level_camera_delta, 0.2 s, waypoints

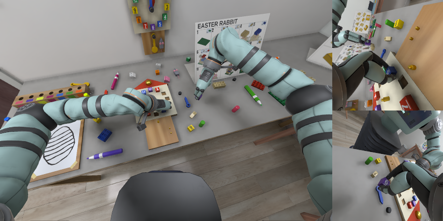R 144 389 297, 0 100 0, -63 0 -78, 8, tips 13 24 104, 13 53 105, 5 37 53. L -14 445 262, -7 93 35, -97 2 -26, 8, tips 13 -26 104, 13 -55 105, 5 -38 52. Base. Head 0 45. Camera 1236, 0 87 50, 100 0 0

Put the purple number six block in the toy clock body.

R500500500500500500492t501510497i501490497m500500501 L500501501500500500492t501493498i501506498m500500500 B500500500 E499500
